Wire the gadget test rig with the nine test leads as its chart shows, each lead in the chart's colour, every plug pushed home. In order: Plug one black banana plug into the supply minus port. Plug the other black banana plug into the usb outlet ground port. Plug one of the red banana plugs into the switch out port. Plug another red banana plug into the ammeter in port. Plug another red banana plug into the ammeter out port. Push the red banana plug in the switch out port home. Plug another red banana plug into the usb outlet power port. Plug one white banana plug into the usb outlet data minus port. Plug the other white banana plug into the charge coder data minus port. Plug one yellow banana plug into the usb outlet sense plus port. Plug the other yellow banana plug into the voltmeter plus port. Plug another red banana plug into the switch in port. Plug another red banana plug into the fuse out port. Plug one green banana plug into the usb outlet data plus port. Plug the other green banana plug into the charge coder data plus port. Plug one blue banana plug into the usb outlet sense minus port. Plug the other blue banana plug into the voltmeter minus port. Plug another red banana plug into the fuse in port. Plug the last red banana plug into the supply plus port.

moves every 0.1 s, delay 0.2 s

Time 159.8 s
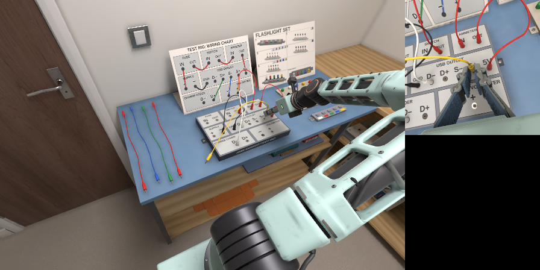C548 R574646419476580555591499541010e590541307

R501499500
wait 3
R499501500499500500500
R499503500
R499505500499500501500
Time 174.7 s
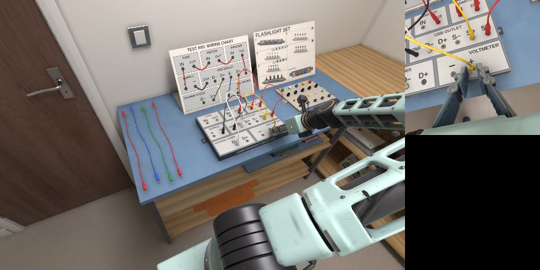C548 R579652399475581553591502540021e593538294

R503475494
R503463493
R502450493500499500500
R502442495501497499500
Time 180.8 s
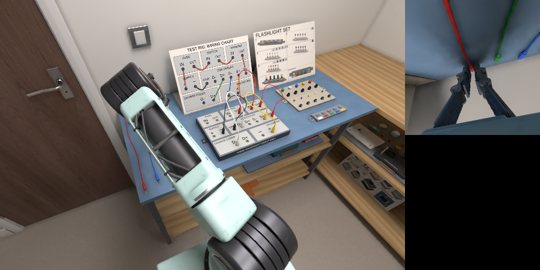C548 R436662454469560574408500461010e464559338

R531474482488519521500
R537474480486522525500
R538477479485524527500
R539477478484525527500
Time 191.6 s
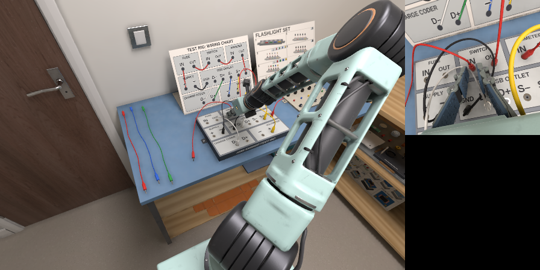C548 R534652424476581553591500542021e564531328

R503490493
R506479487
R508468482
R510456479
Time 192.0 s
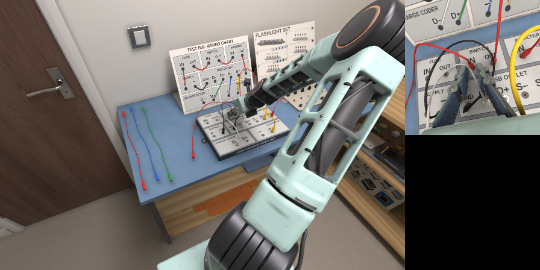C548 R535651423476581553591500542021e565529326

R510449477499500500500
R509443480497501500500
R505441485495501500497
R497445486492501499500
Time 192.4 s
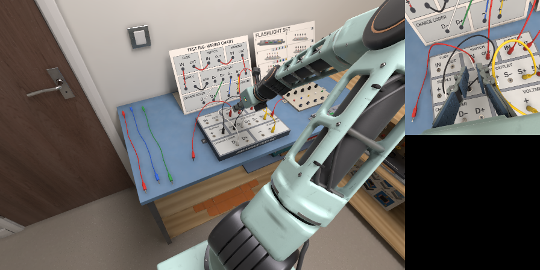C548 R539632414476581553591499542021e562517310

R488451483490501499500
R477466475486502499500
R469481467481503498500
R465496462478504497500
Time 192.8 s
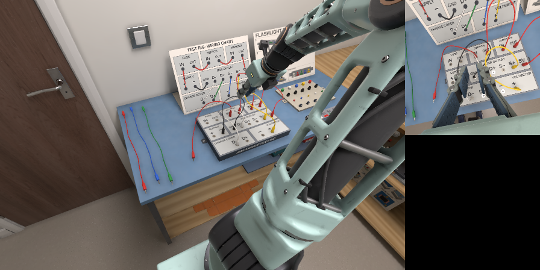C548 R538608406478587545592502540021e547504298

R463507459476505497500
R463515459474505496500
R464520460473505495500
R463522461474505494500
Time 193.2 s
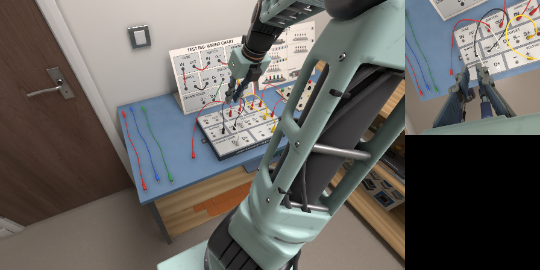C548 R526604392483596521594509534018e536501297

R464523465474505494500
R465523479474505494500
R469523498475505493500
R472522518477504493500
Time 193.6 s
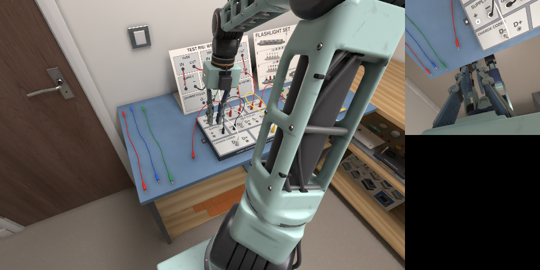C548 R508613373493598479597512521018e534506311

R475523532478504493500
R479528535481503494500
R482534532485502495500
R487540523489502496500
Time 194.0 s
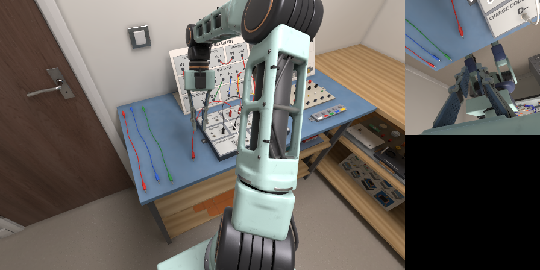C548 R495623378501584446599506510018e528529342

R493545514492501497500
R498537506496501498500
R500526502
R500514501500500500500
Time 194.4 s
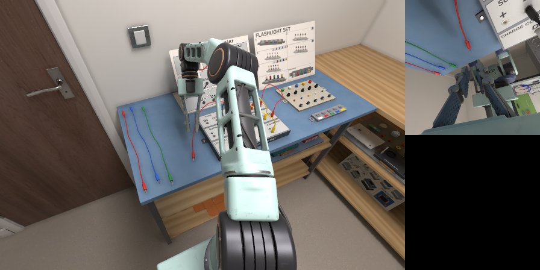C548 R489640388505571430600501507018e516561359

hold
hold
hold
R500505497503499501500e508492499
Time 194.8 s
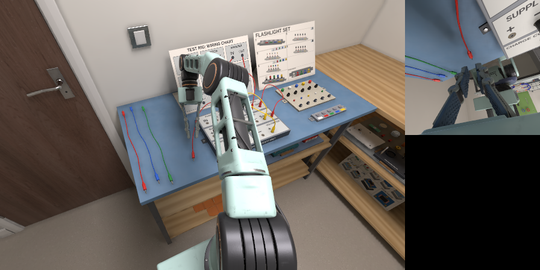C548 R489647389505570428600500507018e514568361

R500511493505499501500
R500517487508498501500
R499523482510498501500
R499525482509498501500
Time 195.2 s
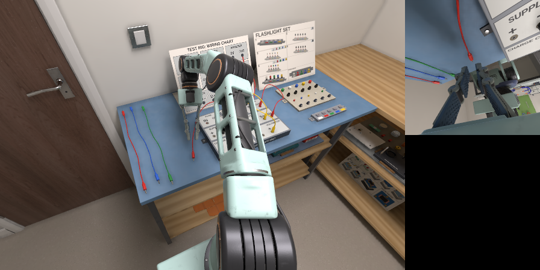C548 R489650387505572431600500508018e517564360

R500523485507498501500
R500517490504499501500
R500511494
R500506498501500500500
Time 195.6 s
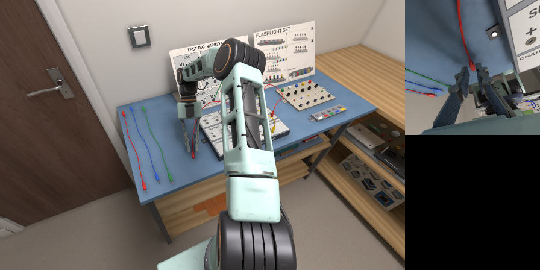C548 R489659381506580440599500511018e521554357

hold
R500504499500500500491
R500504499500500500491
R500504499500500500492
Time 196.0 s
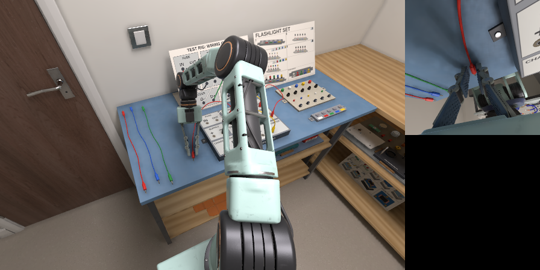C548 R489662379506582443599500511018e521553357

R501503500500500500494
R501503500500500500494
R501503500500500500494
hold
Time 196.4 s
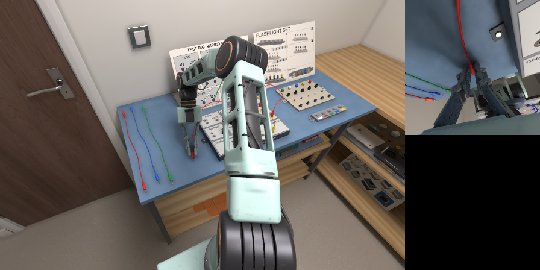C548 R489662378506582443599501511011e521553357

hold
R501498500
R501492500
R502483503504500501500
R503477506508500503500
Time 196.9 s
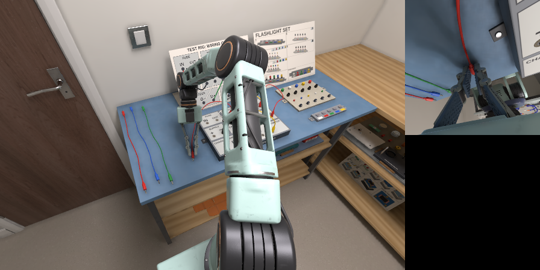C548 R489662378506582443599501511010e521553357

R505476510513499505500
R506479515518498507500
R508481518522497508500e522459470
R509483519524497508500e522461467
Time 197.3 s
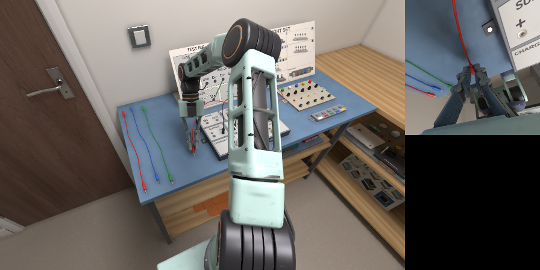C548 R490655380504587450599503512010e525541351

R509486520524497508500e518465466
R508488520525496508500e515470466
R508490520525495507500e514475468
R509492520525495507500
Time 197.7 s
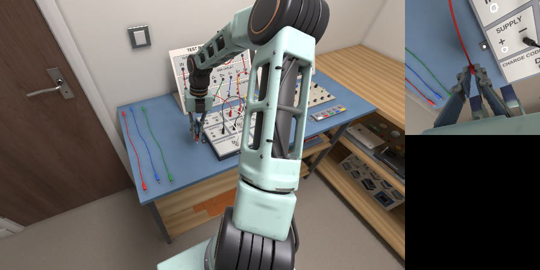C548 R494647389493599487598510519010e534524337

R508494521525496507500
R508497521525496506500
R508499521526496506500
R508501520526496506500
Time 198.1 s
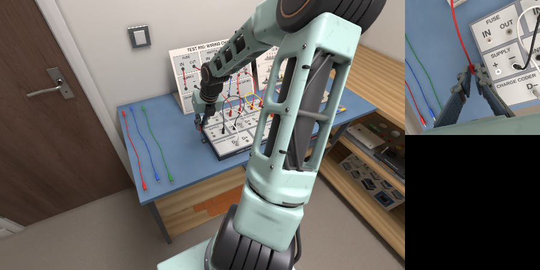C548 R498643398482596523595511530010e539515325

R508502519525497505500
R508503519524497505500
R512504518521498504500
R517504516516499502500
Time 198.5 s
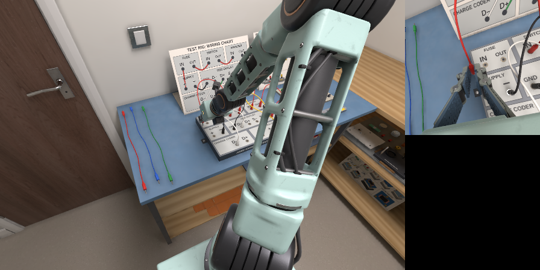C548 R502643407472578556592505538010e537514324

R519503513510500501500
R522503510505500501500
R523503508
R521502506
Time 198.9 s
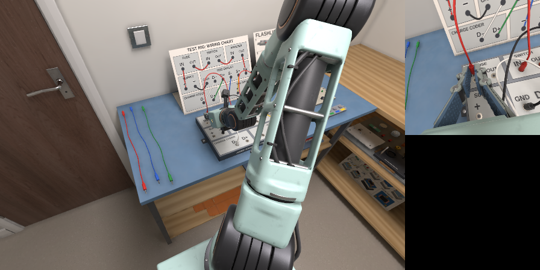C548 R508645414468561573591499541010e541521331

R515502504
R509501503
R504500501
hold
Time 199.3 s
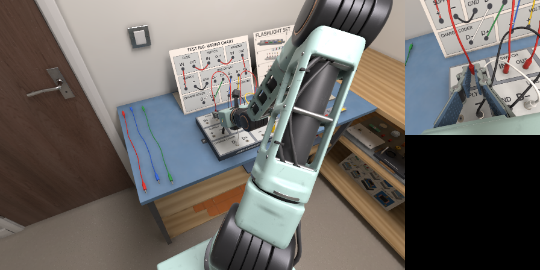C548 R517646417467559574591499541010e548523331

R501500500
hold
hold
hold
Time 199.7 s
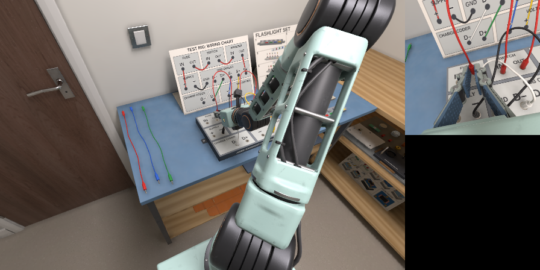C548 R518646417468559574591499541010e548523331

R500502500
R500504500
R500505500500499499500
R500507500
R500509500
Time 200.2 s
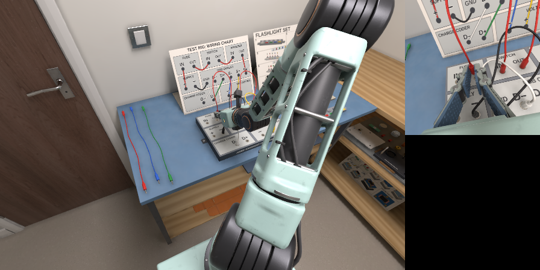C548 R518647417468560574591499541010e548524331

R500510500499500500500
R501511500
R501514499
R501516499497501499500
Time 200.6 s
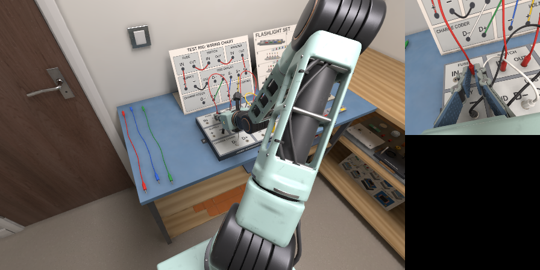C548 R518650417467560573591498542010e549526333

R501516499
R501516499
hold
hold
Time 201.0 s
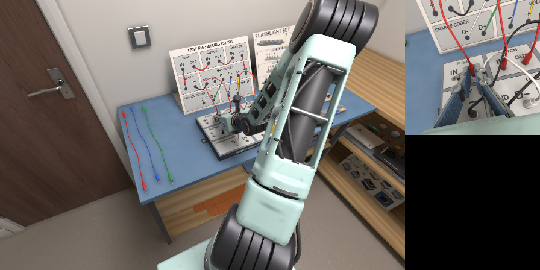C548 R518652418467559574591498542011e549529336

hold
hold
hold
hold
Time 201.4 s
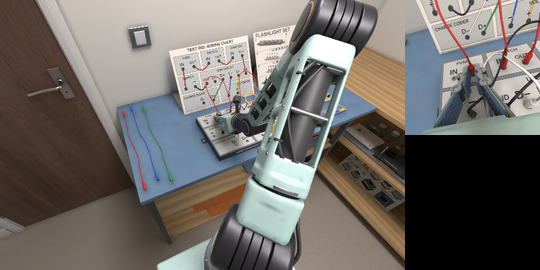C548 R518652418467559574591498542010e549529336

R501506499
R501502499496500499510
R501501499497500499508
R500499500
hold
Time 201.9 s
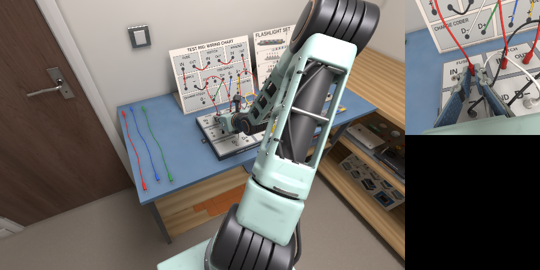C548 R519653417468561573591499542013e549528335

R500500500499500499500
R500499501494500498500
R499499502488500496500
R500498502487499495500
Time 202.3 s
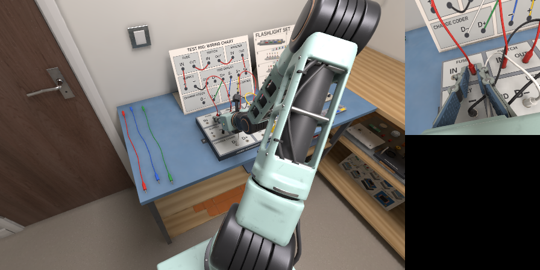C548 R518652417468562572591498542019e548527334

R501499501489499495500
R501499501494500497500
hold
R500500500
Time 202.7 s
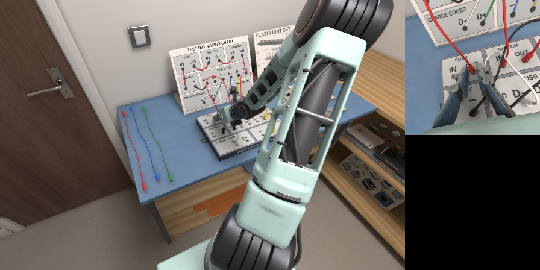C548 R518652418472575560591500543019e548524331

R501500500500500500481
hold
hold
hold
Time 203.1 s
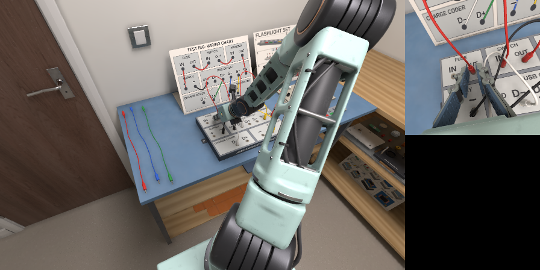C548 R518652418473576558591500542016e549523331

hold
hold
R500505499
R500509499
R501513499
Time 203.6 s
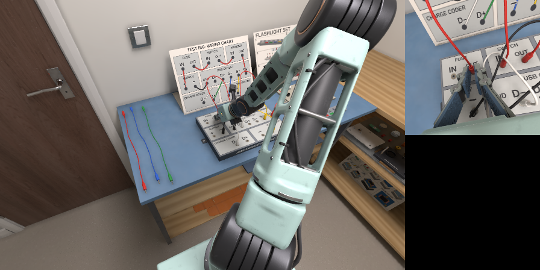C548 R518651418473576559591500542010e549524331

R501516499
hold
R501512499
hold
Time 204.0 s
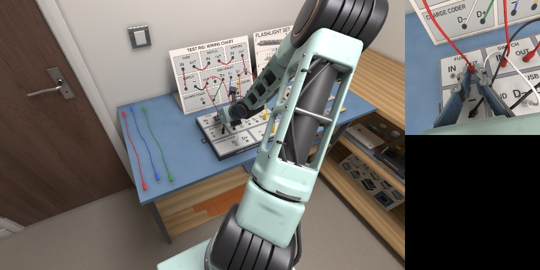C548 R518653418472575560590499543011e548525333

hold
R501507499
R501503499
R501501499
R501500499498500500510
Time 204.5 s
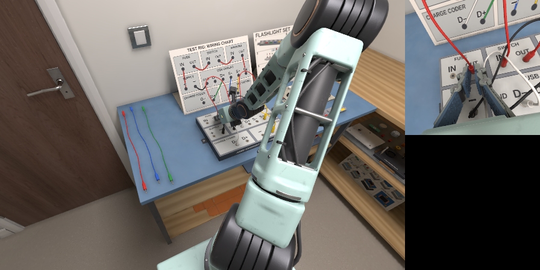C548 R518653418472575560590499543010e548524332

R501500499499500500500
hold
R499499500
R500499500
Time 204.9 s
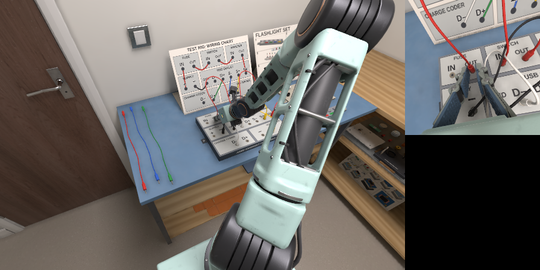C548 R519653418472576558590500543020e549524331

R501495498
R502489496
R503476494
R503465493
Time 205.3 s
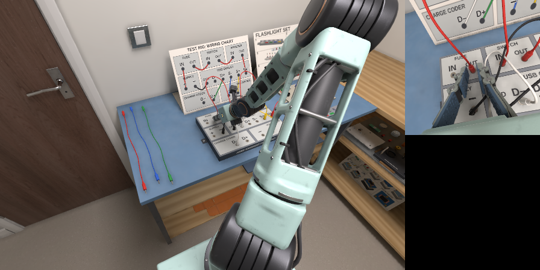C548 R519651417473576559591500542021e549524330

R502458493500499499500
R501455495
R502450498501497498500e541501461
R501442499503494496500e538504461
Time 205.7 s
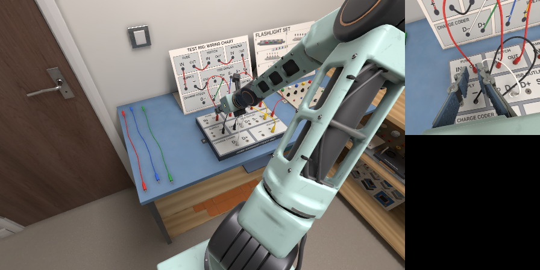C548 R520635414473577558590499543021e556517318

R494443501505490493497
R484455504506486491500
R470472507507483489500
R458490509509480486500
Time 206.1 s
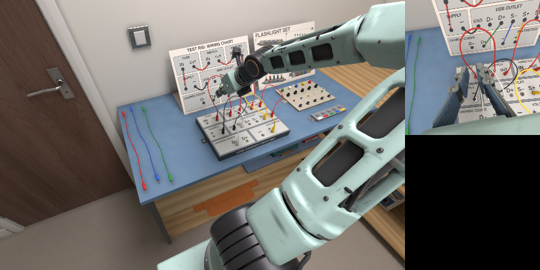C548 R518611414474576559585489552018e569517302

R450502509511477483500
R450508509512475481500e462490524
R451509509513473479500e460492524
R451510509513473478500e459494523
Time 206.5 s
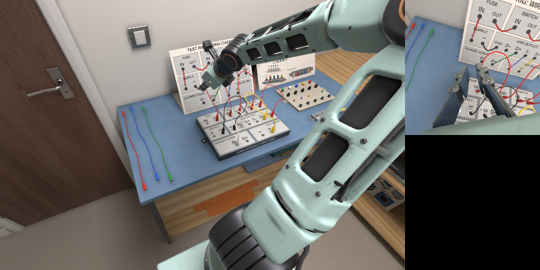C548 R500608417472574561559463572018e562514307

R451510509514473477500e464500524
R453510509514473477500
R453510509514473477500
R452510510514474477500
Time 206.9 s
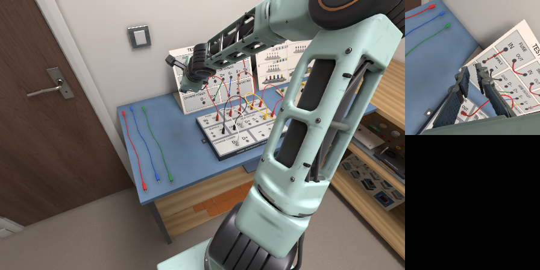C548 R479613421471571564509435576018e546513318

R452510509514474477500
R452510509514474476500
R453511509515474475500
R454512509515475475500
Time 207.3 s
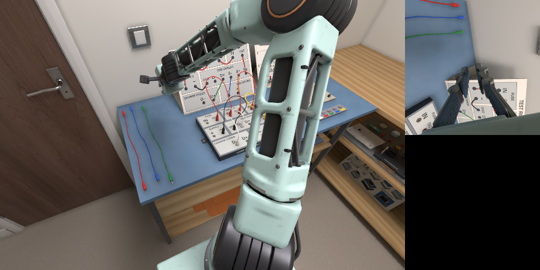C548 R458617425469568566457428554018e535518329

R459516508515475475500
R467524507515475475500
R477533505515475475500
R487541503515476475500
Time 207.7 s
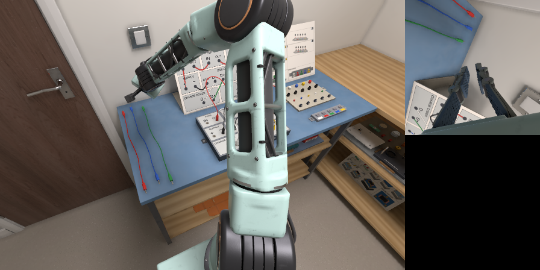C548 R440622428469565569422441520018e519524338

R494544502515477476500
R496543501513479477500
R498535501511484481500
R498524500508489487500
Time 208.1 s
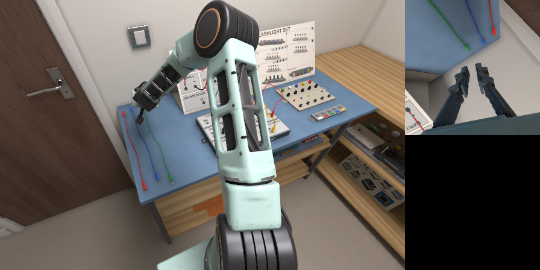C548 R433641430467562572406480474018e511535346

R500514500504493493500
R500506500501497497500
hold
hold
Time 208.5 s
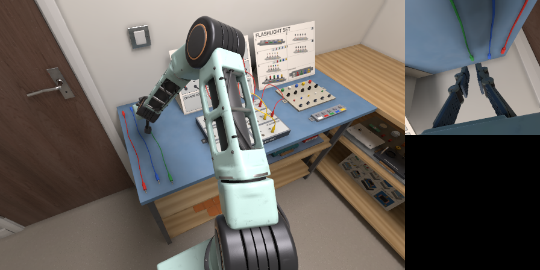C548 R432650430466560573409500458018e506542350

hold
R498503505
R495507512
R491513521e493521510
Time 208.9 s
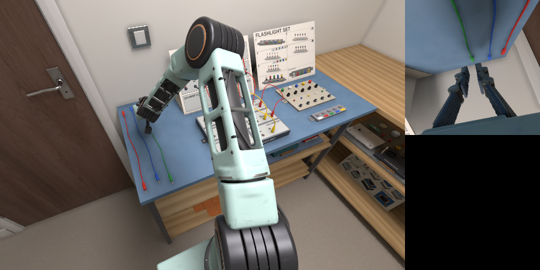C548 R432651430467560573409500458018e506542350

R488517527
R488519528
R489519523
R493516515
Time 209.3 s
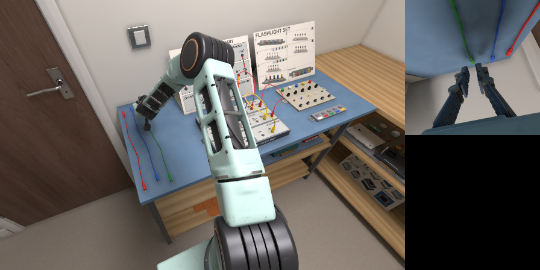C548 R428656439467560572409500458018e502550354

R497511508501500500500
R499506504
hold
R500503501
